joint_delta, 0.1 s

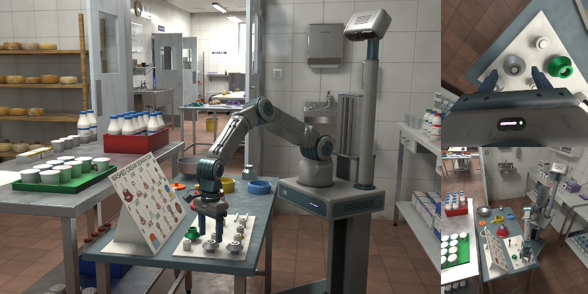R joints -9 58 21 68 -22 58 18, 670 221 65, 0 0 -100, 25 -97 0, 74. Torso joints 466. Base. Camera 1249 1442 609, -44 -88 -18, -89 45 0

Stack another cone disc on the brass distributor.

R497519493502496477502500 B500500500
